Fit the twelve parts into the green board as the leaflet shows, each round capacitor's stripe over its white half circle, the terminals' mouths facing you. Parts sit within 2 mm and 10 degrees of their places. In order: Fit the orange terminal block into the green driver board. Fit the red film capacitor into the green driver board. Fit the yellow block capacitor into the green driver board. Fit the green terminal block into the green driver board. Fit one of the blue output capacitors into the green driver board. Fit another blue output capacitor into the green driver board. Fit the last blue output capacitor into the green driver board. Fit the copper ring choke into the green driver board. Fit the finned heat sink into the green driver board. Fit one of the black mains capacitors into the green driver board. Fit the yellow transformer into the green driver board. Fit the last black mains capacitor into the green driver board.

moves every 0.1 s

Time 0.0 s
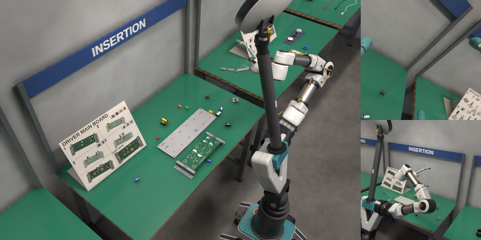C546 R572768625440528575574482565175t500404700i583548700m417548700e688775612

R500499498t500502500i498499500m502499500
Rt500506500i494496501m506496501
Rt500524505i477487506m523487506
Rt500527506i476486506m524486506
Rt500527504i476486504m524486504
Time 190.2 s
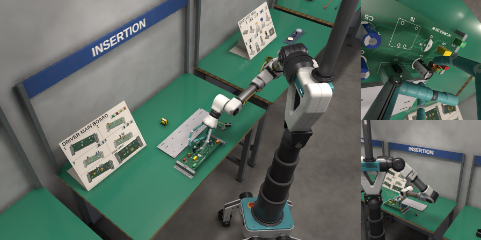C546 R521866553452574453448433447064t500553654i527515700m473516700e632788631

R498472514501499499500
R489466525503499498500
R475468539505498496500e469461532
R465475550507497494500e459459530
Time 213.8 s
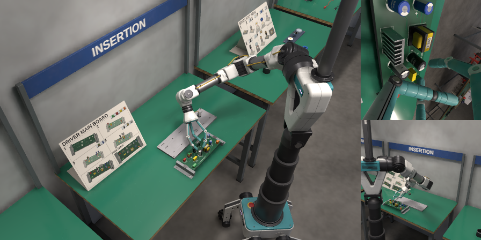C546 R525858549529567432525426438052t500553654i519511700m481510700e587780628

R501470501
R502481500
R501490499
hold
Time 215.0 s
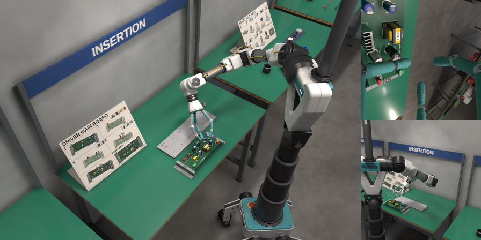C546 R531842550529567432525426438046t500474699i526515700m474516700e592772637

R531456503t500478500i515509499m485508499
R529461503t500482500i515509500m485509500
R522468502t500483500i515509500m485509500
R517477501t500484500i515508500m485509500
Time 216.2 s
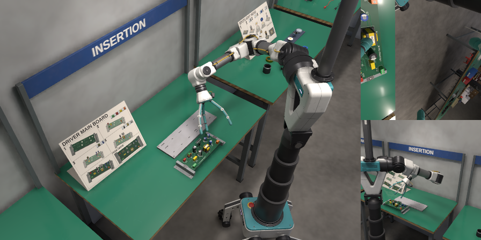C546 R542826552529567432525426438175t500404699i583548700m417548700e599760647

hold
hold
hold
hold
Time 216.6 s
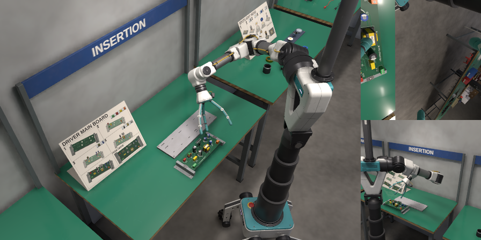C546 R542826552529567432525426438175t500404700i583548700m417548700e599760647

hold
hold
hold
hold
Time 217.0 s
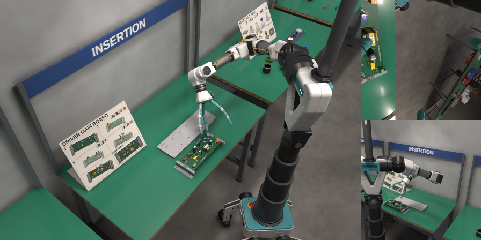C546 R542826552529567432525426438175t500404700i583548700m417548700e599760647

done
